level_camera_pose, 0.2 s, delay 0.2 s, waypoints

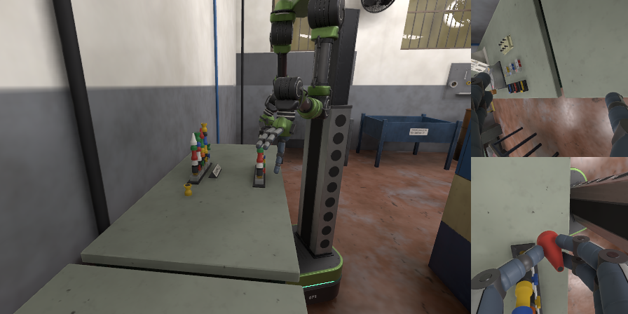R 200 312 1378, 15 99 -1, 99 -15 -8, 12, tips 0 -14 144, 12 15 146, -12 14 147. L 109 219 704, -41 70 -59, 40 72 57, 126, tips 0 75 145, 12 -74 147, -12 -74 147. Base. Camera 462, 0 29 96, 100 0 0
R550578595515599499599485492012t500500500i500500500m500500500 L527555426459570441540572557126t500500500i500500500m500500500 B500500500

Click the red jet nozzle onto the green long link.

R542553580516599500599484499001t500523489i500482492m500479491 L527555426459570441541571557126
